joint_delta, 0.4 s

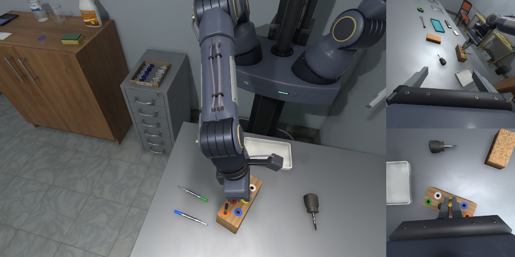R joints -18 75 -2 44 3 67 90, 612 66 88, -10 33 -94, 96 30 1, 7. L joints 45 2 -12 134 68 55 59, 352 321 220, 73 -45 -51, -30 -88 36, 110. Torso joints 519. Camera 888 74 632, -57 -32 -75, -45 89 -3

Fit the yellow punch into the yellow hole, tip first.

R502508500497500496499515
